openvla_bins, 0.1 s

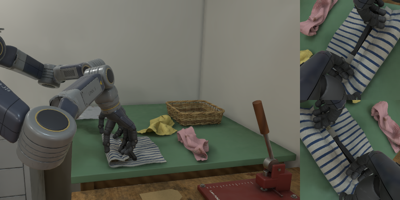R -110 153 887, -22 97 5, 77 14 63, 36, tips 15 21 124, 21 72 125, 4 72 125, -13 73 122, -27 75 109. L -151 119 1037, -28 93 24, -95 -30 8, 36, tips 15 -21 124, 21 -72 125, 4 -72 125, -13 -72 122, -28 -75 109. Base. Camera 385, 2 -98 -21

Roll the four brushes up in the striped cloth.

131 129 129 128 128 128 95 128 128 128 128 128 128 128 128 128 128 128 128 128 128 128 131 129 129 128 128 128 96 128 128 128 128 128 128 128 128 128 128 128 128 128 128 128 128 128 128
